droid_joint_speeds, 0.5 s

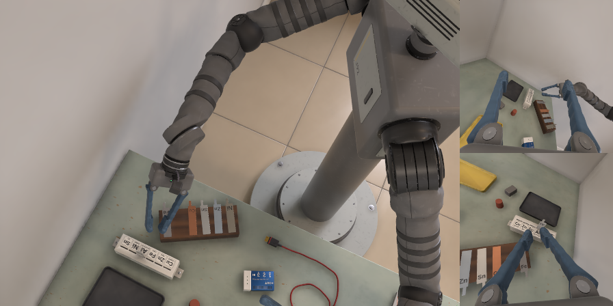R joints 66 -5 -74 67 -133 54 134, 597 293 930, 28 70 -65, 92 -1 38, 17. L joints -19 35 69 114 -96 84 -44, 383 567 1130, 93 -36 -7, -31 -86 40, 124. Camera 507 653 2315, -6 -37 -93, -100 2 6

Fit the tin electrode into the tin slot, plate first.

[0.24, 0.32, -0.33, 0.39, 0.53, 0.01, -2.05, 0.86, 0.00, 0.00, 0.00, 0.00, 0.00, 0.00, 0.00, 0.00]
